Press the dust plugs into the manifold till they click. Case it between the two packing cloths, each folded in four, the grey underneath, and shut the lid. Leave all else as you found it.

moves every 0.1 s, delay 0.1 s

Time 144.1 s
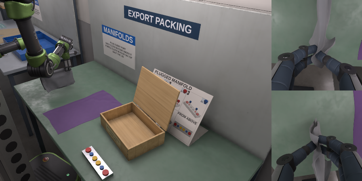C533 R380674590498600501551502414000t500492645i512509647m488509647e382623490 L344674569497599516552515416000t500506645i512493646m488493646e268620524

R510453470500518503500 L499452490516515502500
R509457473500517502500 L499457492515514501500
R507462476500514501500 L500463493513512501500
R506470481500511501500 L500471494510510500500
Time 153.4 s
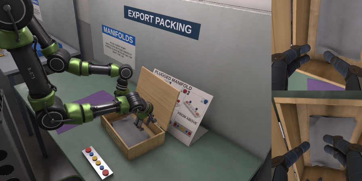C533 R514690461500598520423513437027t500478645i512521647m488522646e424623401 L492690497531595510421531447026t500522646i512479647m488479646e404616497

hold
hold
hold
hold
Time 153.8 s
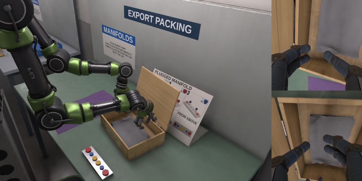C533 R514689461499598520423513437027t500478645i512521647m488522646e424624401 L492689497530595510421531447026t500522646i512479647m488479646e404616497

R498499500
R497498501 L498499500
hold
R498499501
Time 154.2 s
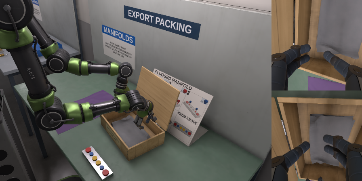C533 R514689461500598520423513437027t500478645i512521647m488522646e423624401 L492689497531595510421531447026t500522646i512479647m488479646e404616497

hold
L498499500
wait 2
R492494499498497499500t500491500i500509500m500508500 L492490502500500496500t500508500i500491500m500492500
R485487498497495499500t500488500i500512500m500511500 L484480504499501492500t500512500i500488500m500488500
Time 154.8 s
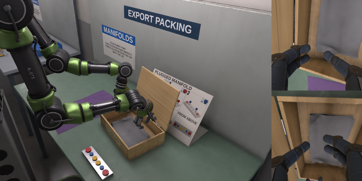C533 R514689461499598520423513437027t500478645i512521647m488522646e423624401 L492689497530595510421531447026t500522646i512479647m488479646e403617497

R477480497495492498500m500510500 L474470505499501487500i500489500
R472476496493490498500 L468462507499501483500
R469473496492488498500 L464457507499501481500
R467472496491488499500 L463454508499501480500
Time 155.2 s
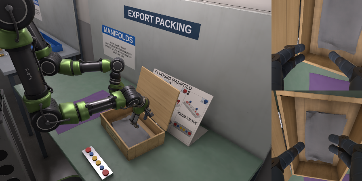C533 R508684460500599515428511431049t500466645i512532647m488532646e419624399 L486680498542590508425540447048t500533646i512468647m488468646e389621497

R468473495492488499500 L464456507499501481500
R471475495492489499500 L467459507499501482500
R474478495493490500500 L471463506499501484500
R477480496494491500500 L475468505499501486500
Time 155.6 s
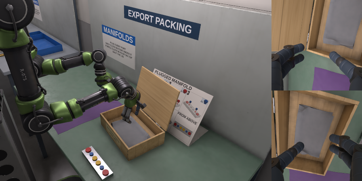C533 R496674459500600505440504420050t500466645i512533647m488533646e413624395 L474664501562578506436556447050t500534646i512467647m488467646e363624495

R484486498 L483479503
R491493499498497500500 L491489502500500495500
hold
L499498500
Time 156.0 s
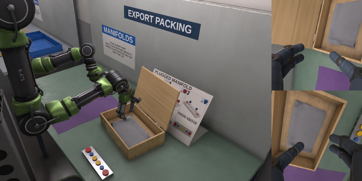C533 R491670458500600501445501416050t500466645i512533647m488533646e412624394 L469657502570571505441561447050t500534646i512467647m488467646e357623494

hold
hold
hold
B500501500
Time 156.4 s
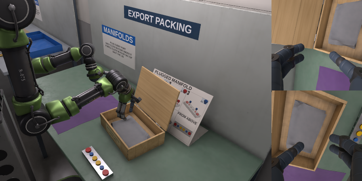C533 R492670458500600500445500416050t500466645i512533647m488533646e412624394 L469657503570571505442562447050t500534646i512467647m488467646e356623494

B498506500
L499500500 B496515500
R498499501 B493525500
B490535500
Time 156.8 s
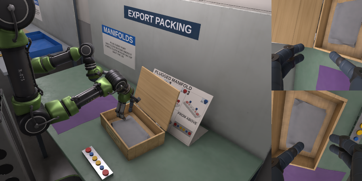C533 R489670460499600501445500416050t500466645i512533647m488533646e407624398 L466657505570571506442562447050t500534646i512467647m488467646e352623499

B488544500
B486551501
B484556501
B483560500
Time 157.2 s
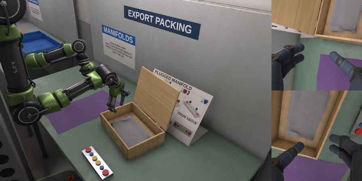C533 R474670477500600500445500416050t500466645i512533647m488533646e392624415 L451657522570571505442562447050t500534646i512467647m488467646e336623515

B483562500
B482563500
B482562500
B483559500
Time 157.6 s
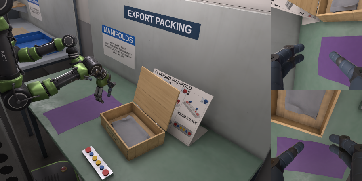C533 R457670495500600500445500416050t500466645i512533647m488533646e377624431 L434657540570571505442562447050t500534646i512467647m488467646e322623531

B485554501
B487548501
B489541500
B491533500
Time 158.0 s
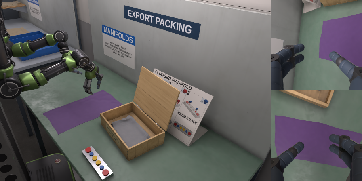C533 R439669515500600500445500416050t500466645i512533647m488533646e361624450 L416657559570571505442562446050t500534646i512467647m488467646e305623550

B493523500
B496512500
hold
hold
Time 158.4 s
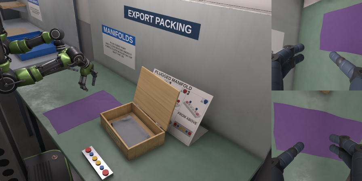C533 R432670523500600500445500416050t500466645i512533647m488533646e353624458 L409657568570571505442561446050t500534646i512467647m488467646e297623558

hold
hold
hold
hold
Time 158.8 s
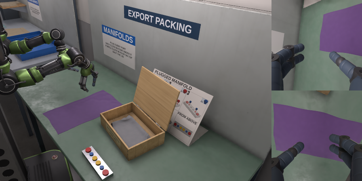C533 R433670522500600500445500416050t500466645i512533647m488533646e353624458 L410657566570571506442562447050t500534646i512467647m488467646e297623558

hold
hold
hold
hold
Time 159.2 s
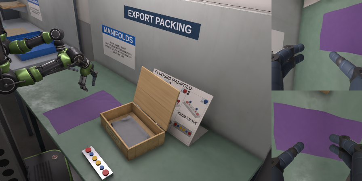C533 R432670523500600500445500416050t500466645i512533647m488533646e353624458 L409657567570571505442562447050t500534646i512467647m488467646e297623558

R499506496500501500500 L498508495499498504500
R498512494500503500500 L495517490498497509500
R498519491500505500500 L493527485498495514500
R499523489500506500500 L493534481498493518500
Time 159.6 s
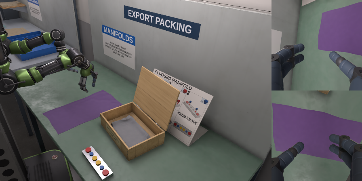C533 R432672521500600500444500417050t500466645i512533647m488533646e352624457 L409661565566575506440557445050t500534646i512467647m488467646e299623559

R499527487500506500500 L492538479498492520500
R498530486500506500500 L492541477497491522500
R498530486500507500500 L492541477498491522500
R498528487500507499500 L492541477498491521500
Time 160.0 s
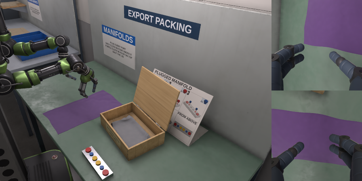C533 R432681517499600500438500421050t500466645i512533647m488533646e349623456 L406674558546588509434541437050t500534646i512467647m488467646e307624560

R498526488500506499500 L491539479499491520500
R498524490500505499500 L492536481499492518500
R499522493 L494534485500493515500
R499519496500502500500 L495531488500495511500
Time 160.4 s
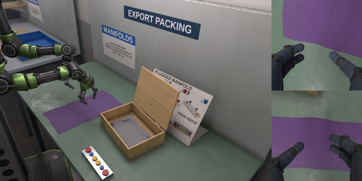C533 R432689514500600500433500425050t500466645i512533647m488533646e348623455 L403686552526596512433527431050t500534646i512467647m488467646e314624560

R499513498 L497522493
hold
hold
hold
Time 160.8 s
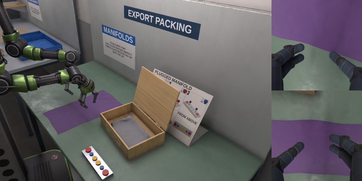C533 R432694513500600500432500427050t500466645i512533647m488533646e348623455 L402694549516598514434521428050t500534646i512467647m488467646e319623559

hold
hold
hold
R500499499 L500500500
hold
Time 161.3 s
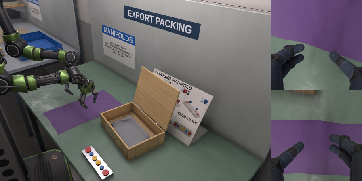C533 R432695513500600500432500427050t500466645i512533647m488533646e348623455 L402694549516598513434521428050t500534646i512467647m488467646e319623559

R500499500
hold
hold
hold
R499511499 L500511500497503505500
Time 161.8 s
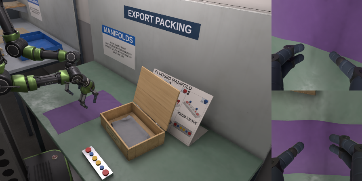C533 R432694513500600500432500427050t500466645i512533647m488533646e348623455 L402694549516598513434521428050t500534646i512467647m488467646e320623559

R499523499 L500523501494507509500
R499535500 L501534501491509512500
R499539500 L501538501491510512500
R499539500 L500537501492508510500
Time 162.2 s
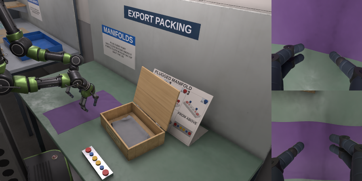C533 R432704513500600500432500427050t500466645i512533647m488533646e350623457 L403704549506600505426507433050t500534646i512467647m488467646e330621560

R499536499 L498535501495506506500
R498530499 L497529501
R498523499 L497523501
R499514499 L498514501
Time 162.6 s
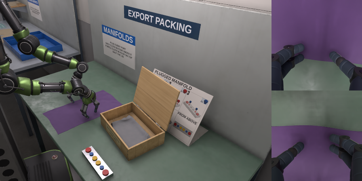C533 R432714513500600500432500427050t500466645i512533647m488533646e352624458 L402714550500600500422500437050t500534646i512467647m488467646e338619560

L499507500500500500500
hold
hold
hold
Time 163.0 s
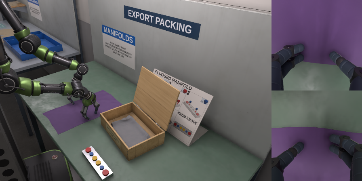C533 R432716513500600500432500427050t500466645i512533646m488533646e354624459 L402716550500600500422500437050t500534646i512467646m488467646e341618560

R498502500t500504500i500496500m500496500 L499502499t500496500i500504500m500504500
Rt500505500m500495500 L500502499t500495500i500505500
Lt500495500m500504500
R498502500t500505500i500496500m500495500 Lt500495500i500505500m500504500
Rt500505500i500496500m500495500 Lt500495500i500505500m500504500
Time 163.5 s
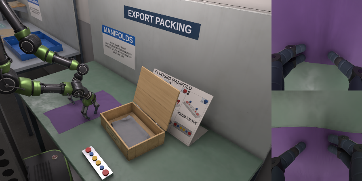C533 R432716513500600500432500427043t500470645i512530646m488529646e354624459 L402716550500600500422500437042t500530645i512471646m488471646e341618560

Rt500505500 Lt500495500m500504500
Rt500505500i500496501m500496500 Lt500495500i500504500m500504500
Rt500505500i500496501m500496500 Lt500495500i500504500m500504500
Rt500505500m500496500 Lt500495500i500504500
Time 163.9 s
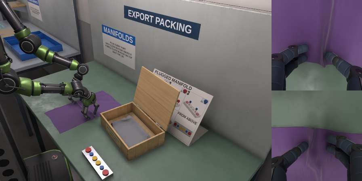C533 R432716513500600500432500427033t500475645i512526646m488524646e354624459 L403716550500600500422500437033t500525645i512476646m488475646e341618560

Rt500505500i500496500m500496500 Lt500496500i500504500m500504500
Rt500504500i500496500m500496500 Lt500496501i500504501m500503501
Rt500504500m500496500 Lt500496501i500504501m500503501
Rt500504500i500496500m500496500 Lt500496500i500504500m500504500
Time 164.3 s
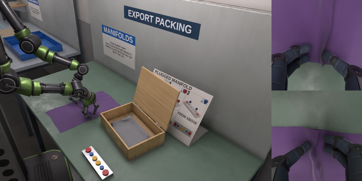C533 R432716513500600500432500427022t500481645i512520646m488519646e354624459 L403716550500600500422500437022t500519646i512481647m488479646e341618560

Rt500504501i500497501m500496501 Lt500495500i500505500m500504500
Rt500504501i500497501m500496501 Lt500495500i500505500m500505500
Rt500504500i500497500m500496500 Lt500495500i500505500
Rt500505500i500496500m500495500 Lt500496500i500505500m500504500
